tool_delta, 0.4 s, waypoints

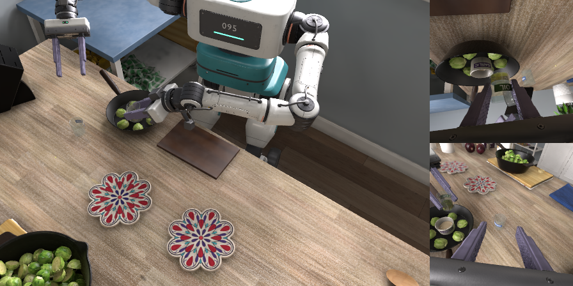R -431 820 952, 11 58 -81, -99 0 -14, 62. L -232 887 851, -74 58 33, -42 -3 -91, 42. Base. Camera 978, 2 77 63, 100 -3 0

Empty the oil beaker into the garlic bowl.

R500500500500500500500 L499496522503510535497
